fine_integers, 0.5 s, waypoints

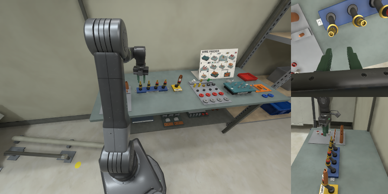R 483 -330 157, 0 0 -100, -58 -82 0, 33. Base. Camera -97 -41 620, 62 -35 -70, -49 -87 0
48345,-33036,15729,29893,-9541,-25,3312,0,0,0

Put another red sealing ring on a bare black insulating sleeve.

50533,-14124,9291,31046,-4938,1,3312,1,7,2
